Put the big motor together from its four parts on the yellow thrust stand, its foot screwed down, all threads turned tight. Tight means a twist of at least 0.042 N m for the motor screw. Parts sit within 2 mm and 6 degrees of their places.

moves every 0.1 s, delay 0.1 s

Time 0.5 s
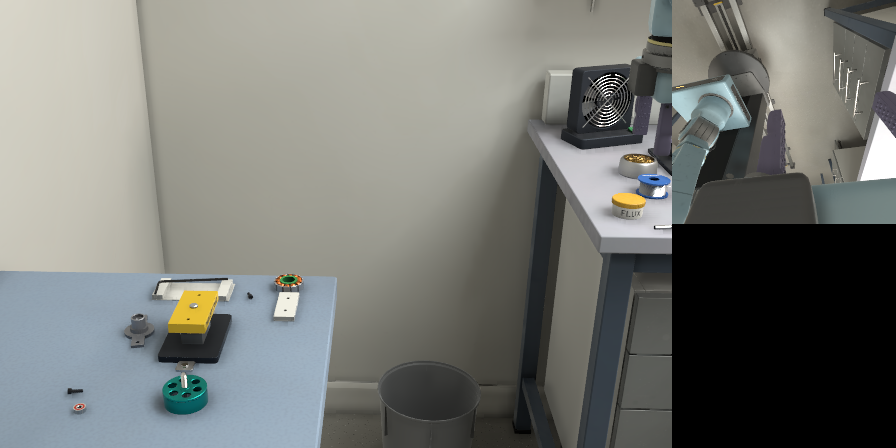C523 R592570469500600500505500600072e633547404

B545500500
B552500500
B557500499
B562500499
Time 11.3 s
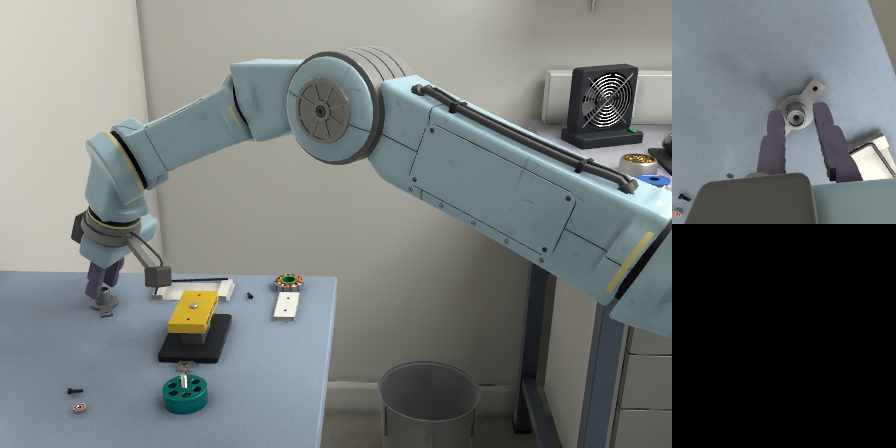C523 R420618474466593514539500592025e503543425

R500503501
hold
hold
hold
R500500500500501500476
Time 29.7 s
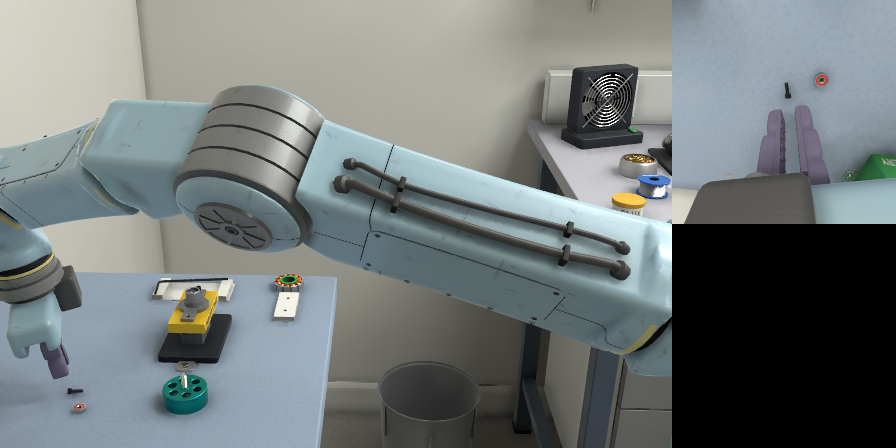C523 R425615427515599505529501404010e485544383

hold
hold
R500504500499501500500
R500508500499503500500
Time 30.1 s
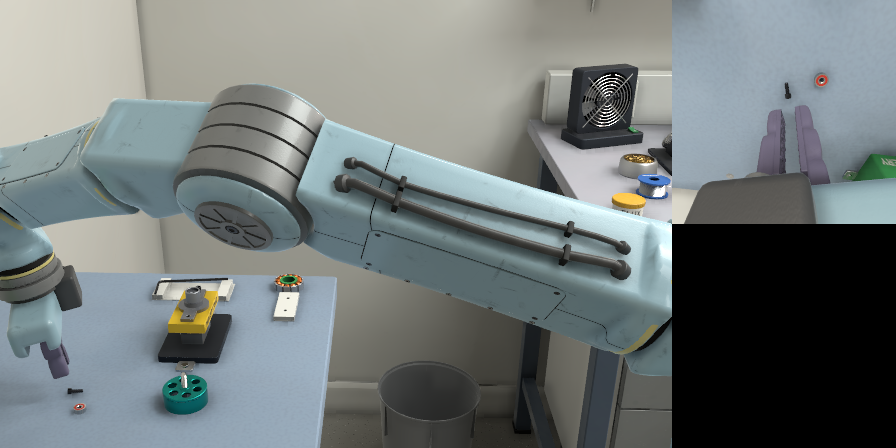C523 R425615427515599505529500404010e485543383

R501512501500504500500
R501514501500504500500
R501514500
R500511500
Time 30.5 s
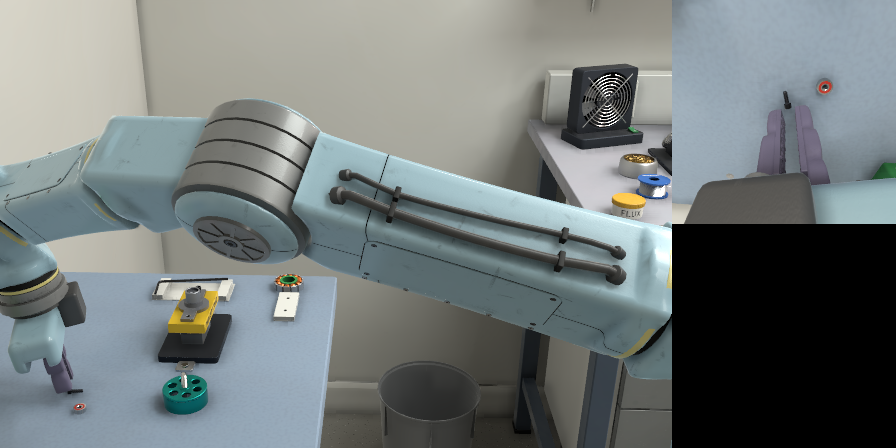C523 R426620428515599503524500403010e484546384

R500507499
R500505500
R500503500
hold
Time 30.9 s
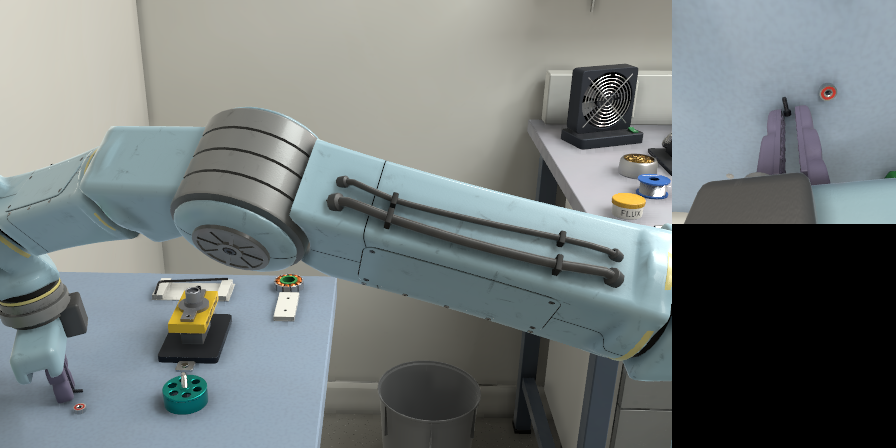C523 R426622427515599503524500403010e484548384

hold
hold
hold
R500503500500500500490
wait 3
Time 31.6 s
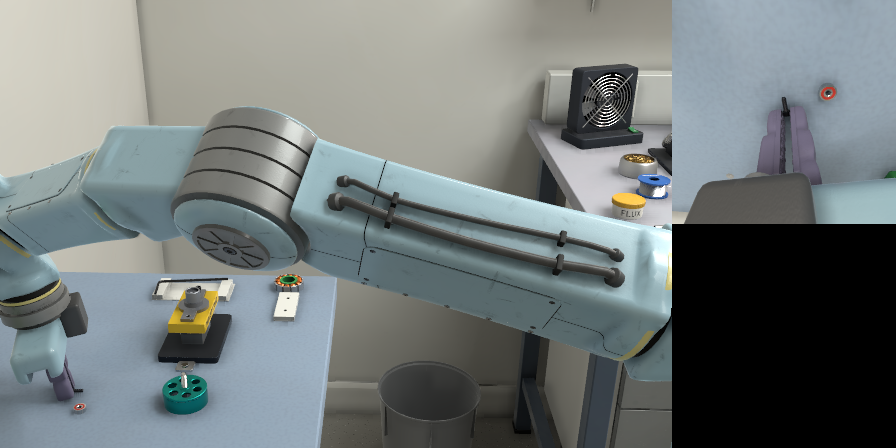C523 R426622427515599504524500403006e484548384

hold
hold
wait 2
R500496500
R501489500500500501500
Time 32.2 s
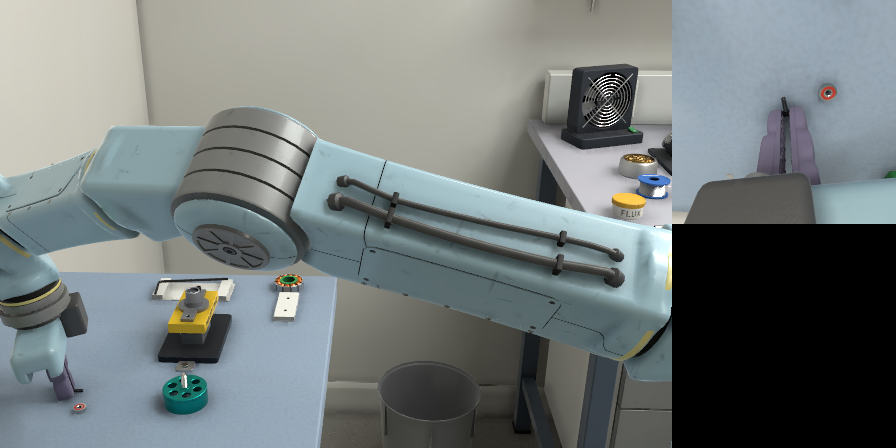C523 R426622427515599504524500403005e484548384

R503486502499501504500
R506488504498503509500
R510489507497505515500
R513486508497507520500
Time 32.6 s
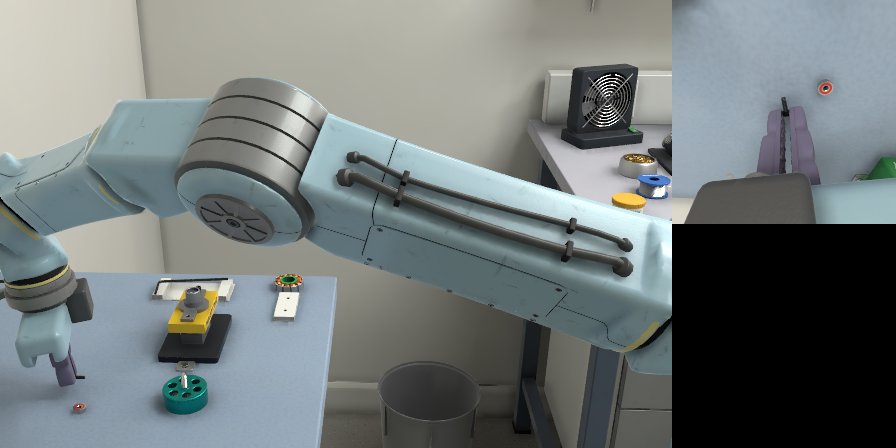C523 R427618428508600502522500402005e486540383

R516485509497508523500
R517487510498508524500
R517489511499508524500
R515491510499507521500
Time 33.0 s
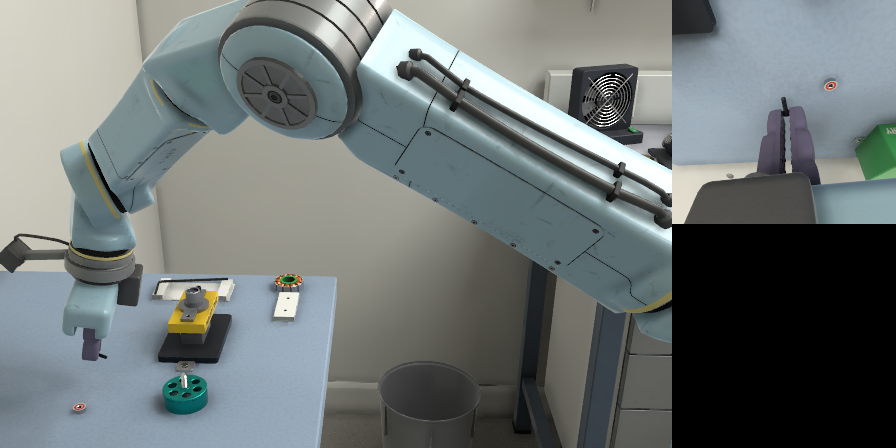C523 R434612432475597499510501401005e496520385

R511493508500505515500
R507496506500504511500
R505497504500503509500
R507496505500503509500
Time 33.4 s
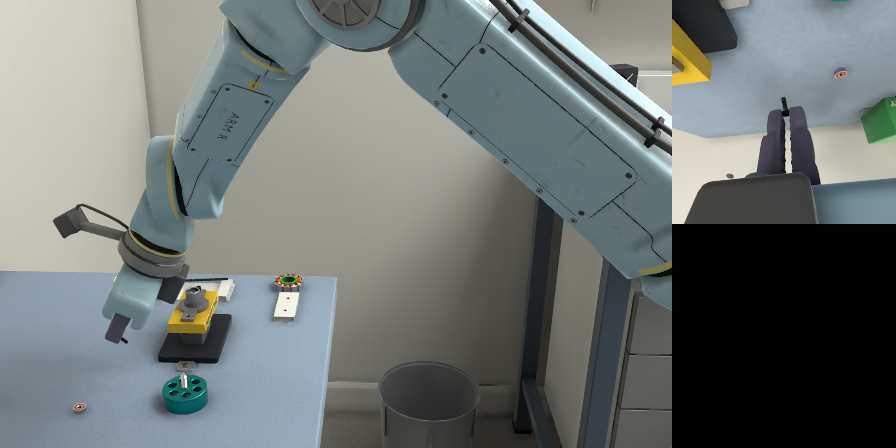C523 R438609435452588501502502400005e507509394

R506496505500503509500e521490527
R507497505500503509500e522492529
R507496505500503509500e517494520
R508497504500503510500e508496505
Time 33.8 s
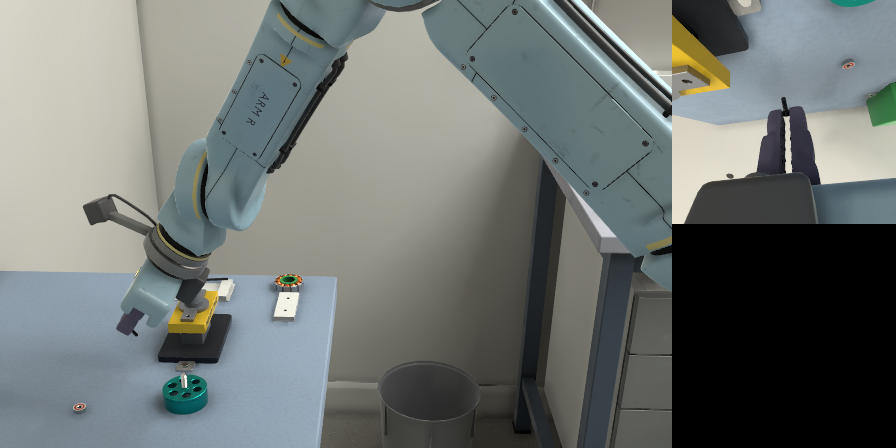C523 R441608438441581504497503400005e515505405

R508497505501504512500e498498492
R508496507502505513500e493499487
R509495507502505513500
R510495507502505513500
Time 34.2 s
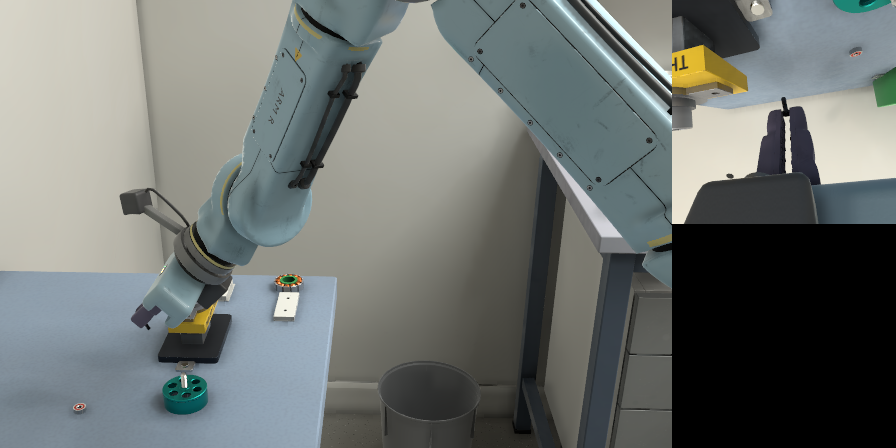C523 R445606440429570509490502401005e516503404

R511496508502505514500e500503505
R514497510503506519500e504507519
R518497513504508523500e506512530
R517499512505508521500e502515528
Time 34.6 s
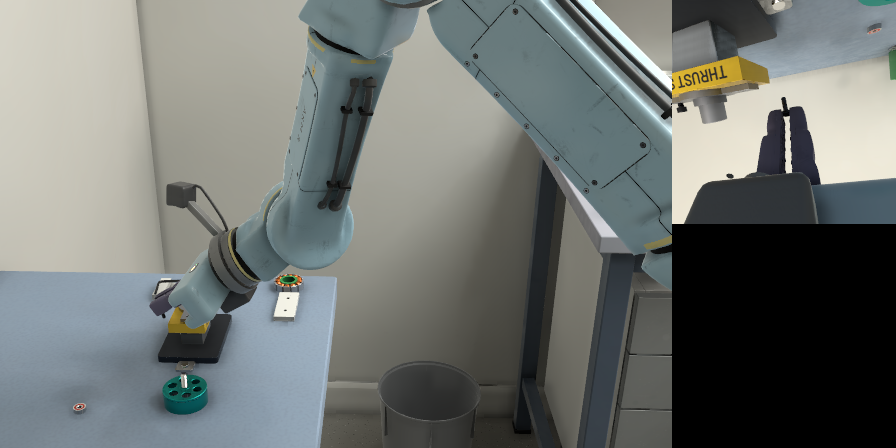C523 R450604443416551517481502402005e516505406

R513501508504506515500e498515520
R507502504502503508500e497511511
Re498505504
R500500500500500501500
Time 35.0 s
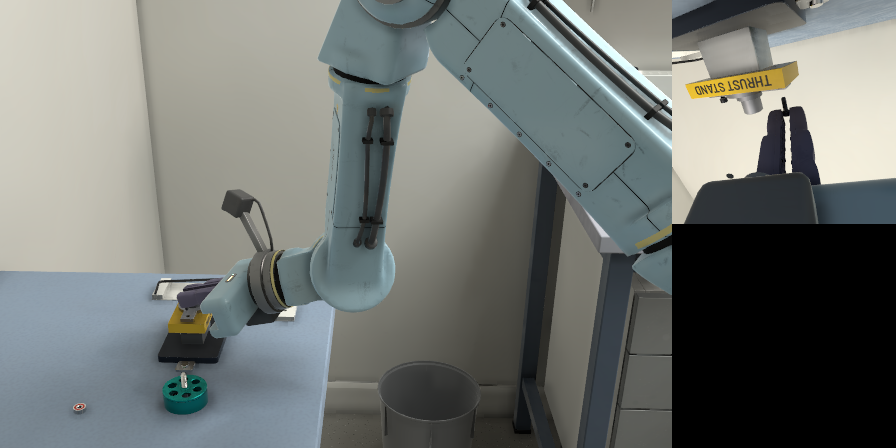C523 R456604447409530528472502404005e516510415

R500500500
hold
hold
R500502499
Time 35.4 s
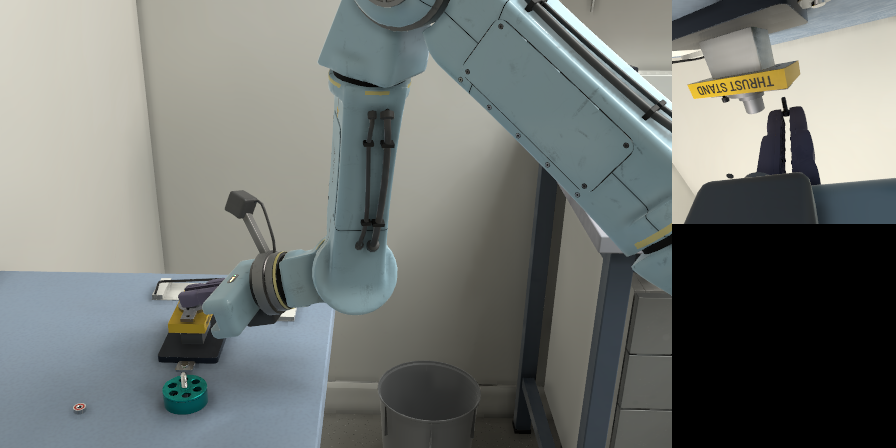C523 R456604447408529528472502404005e516511415

R500504499
R500505500
R500506500
R500505500
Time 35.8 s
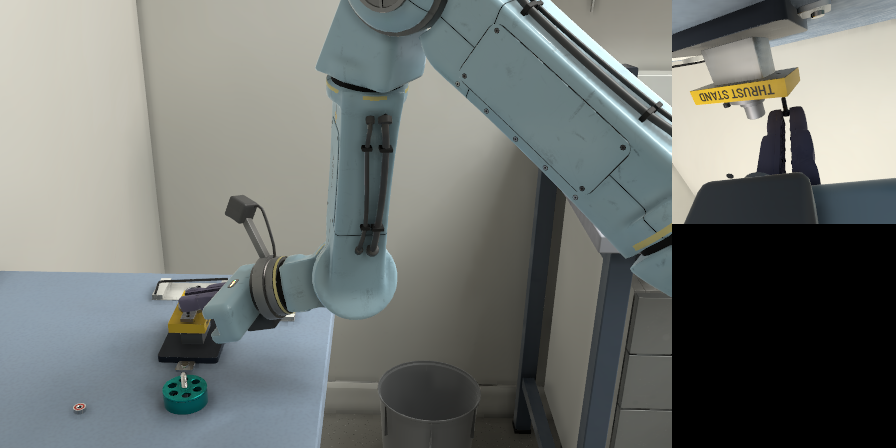C523 R456606447408529528472502404005e515512416

R500504500
hold
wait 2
R500501500
R500502500
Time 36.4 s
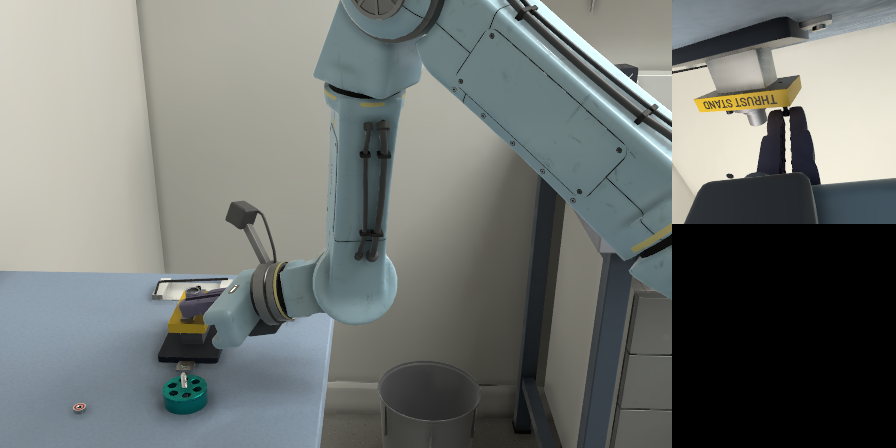C523 R456607447408529528472502404005e514513416

R500503500
R500504500
hold
hold
R500502500
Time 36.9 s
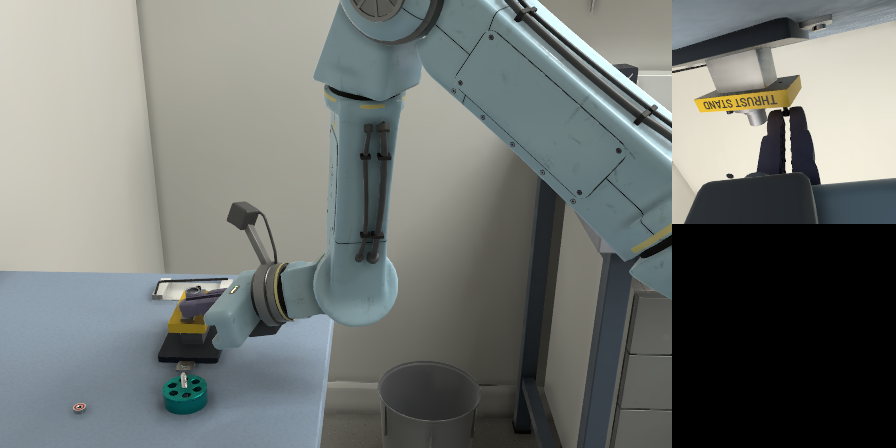C523 R456607447408528528472502404005e514513416

R500499500
hold
hold
R499501499
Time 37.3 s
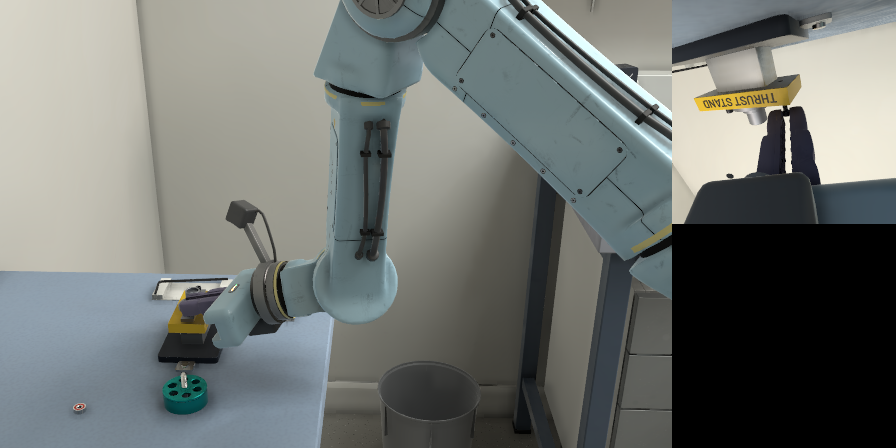C523 R456607447408529528472502404005e514513416

hold
R500503500
R500504500
hold
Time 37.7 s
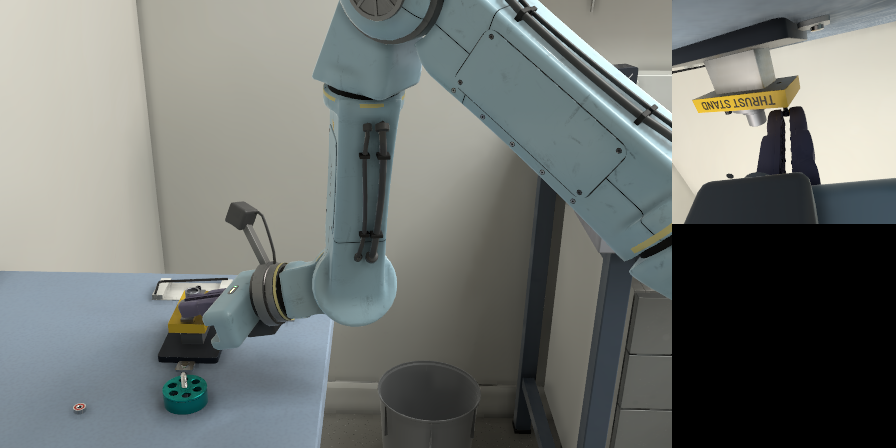C523 R456607447408528528472502404005e514513416

R500505500
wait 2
R500502500
R500499500500500500500
R500499500500500500500
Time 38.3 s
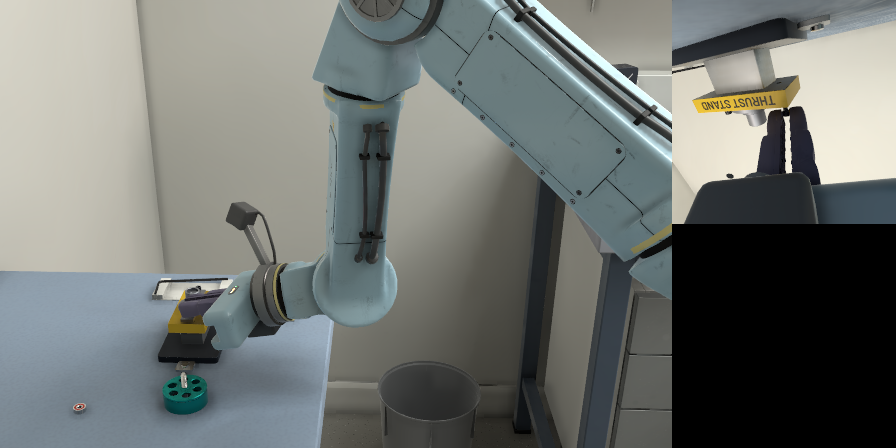C523 R456607447408528528472502404005e514513416

R501499500500500499500
R501500500
R500502500
R500504500
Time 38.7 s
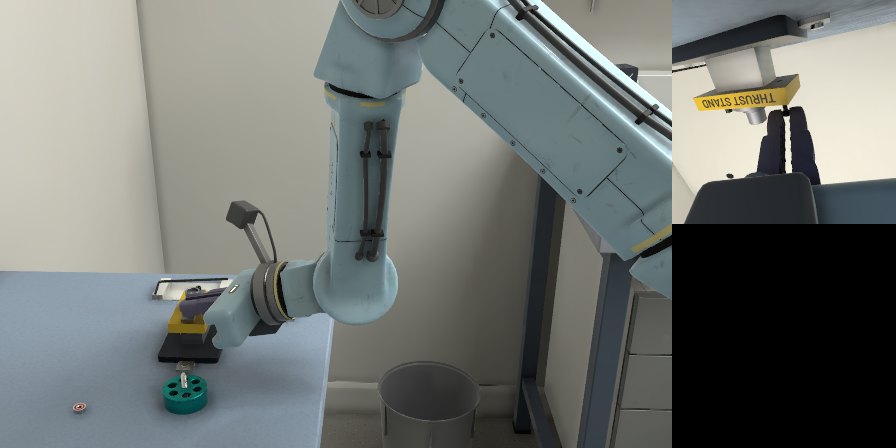C523 R456607447408529528471502404005e514513416

R500504500
R500505500499499499500
hold
hold
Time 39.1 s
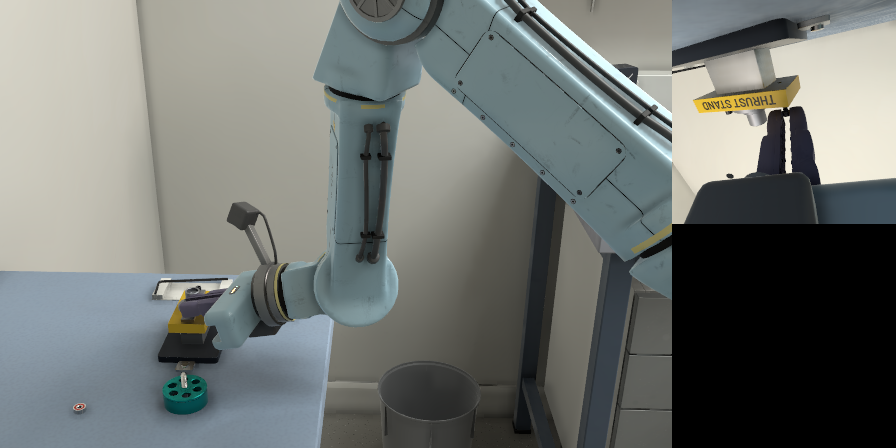C523 R456607447408528527472501404005e514514416

R500502500500500499500
R500499500
hold
R499499501
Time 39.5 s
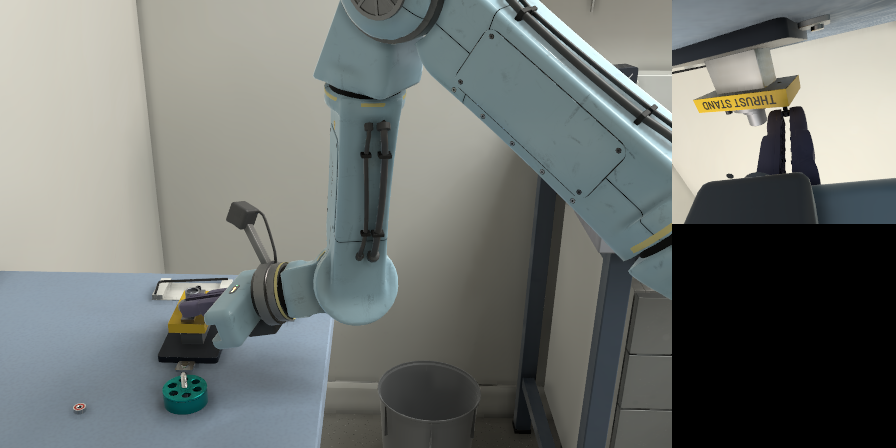C523 R456607447408529527472501404005e514513416

R499501501
hold
R500503500
R500504500
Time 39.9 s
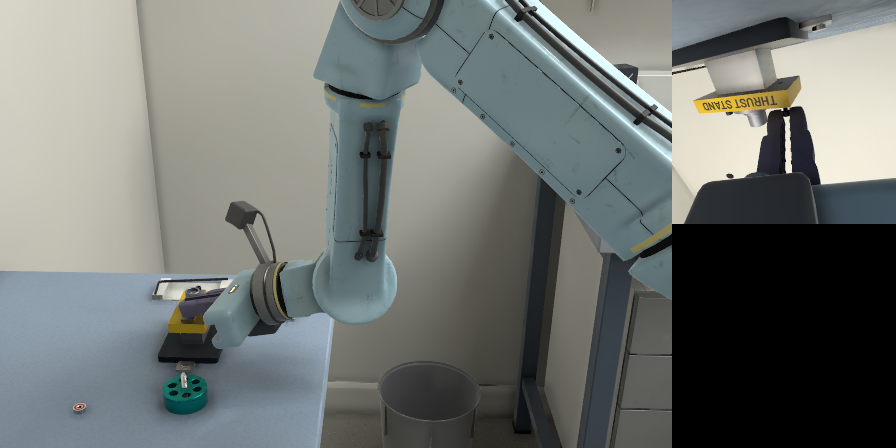C523 R456607447408529527472501404005e514513416

hold
hold
R500500500
hold
